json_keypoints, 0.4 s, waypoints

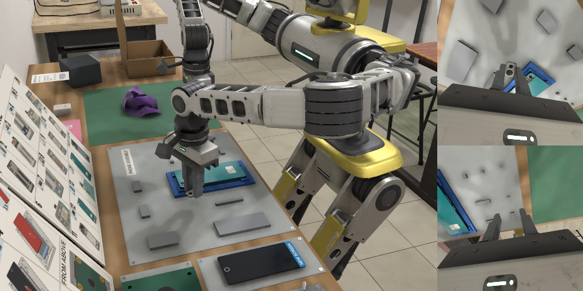R 332 -145 81, 0 0 -100, -9 -100 0, 40. L 440 121 45, 0 0 -100, 32 -95 0, 20. Base. Camera 694 853 596, -34 -80 -50, -92 39 0
{"right": {"points": [331.9, -145.1, 201.5, 335.0, -115.1, 81.5, 329.6, -174.9, 81.5]}, "left": {"points": [440.2, 120.9, 165.3, 446.9, 101.6, 45.3, 434.1, 139.9, 45.3]}, "base": [0.0, 0.0, 0.000]}

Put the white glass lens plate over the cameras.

{"right": {"points": [332.6, -144.1, 202.2, 335.0, -114.6, 82.1, 330.0, -174.4, 82.2]}, "left": {"points": [438.1, 110.8, 167.3, 453.0, 98.7, 47.3, 423.8, 122.9, 47.2]}, "base": [-0.6, 0.0, 0.000]}
